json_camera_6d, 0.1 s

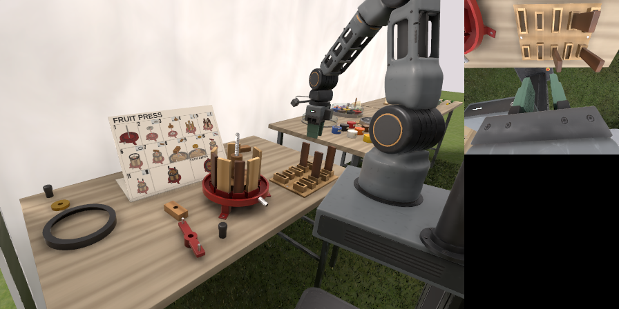R 298 -78 938, -3 93 38, 62 -28 74, 30. Base. Camera 500, 3 -92 -38
{"arm": {"position": [0.298, -0.078, 0.938], "rotation": [-0.785, -0.260, 0.563, 0.619, -0.277, 0.735], "gripper": 0.030}, "base": [0.000, 0.000, 0.000]}

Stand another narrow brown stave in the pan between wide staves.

{"arm": {"position": [0.327, -0.072, 0.963], "rotation": [-0.723, -0.288, 0.628, 0.691, -0.259, 0.675], "gripper": 0.030}, "base": [0.000, 0.000, 0.000]}
